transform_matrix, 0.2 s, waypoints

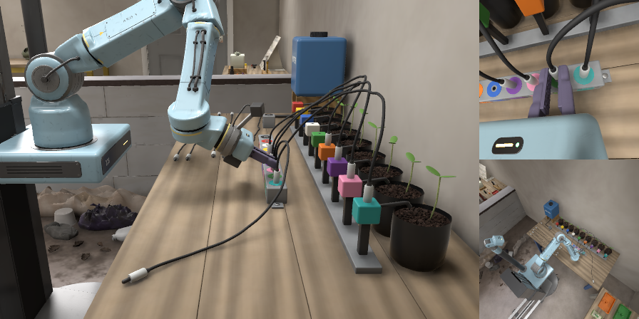R 595 -232 71, 88 0 -48, 0 -100 0, 11. Base. Camera 529 -1087 359, 0 95 -31, 100 0 -1
matrix: 0.478 -0.004 0.878 0.595 0.001 -1.000 -0.004 -0.232 0.878 0.003 -0.478 0.071; gripper: 0.011
base: 0.000 0.000 0.000

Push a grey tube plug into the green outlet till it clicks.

matrix: 0.478 -0.004 0.878 0.595 0.001 -1.000 -0.005 -0.232 0.878 0.003 -0.478 0.062; gripper: 0.000
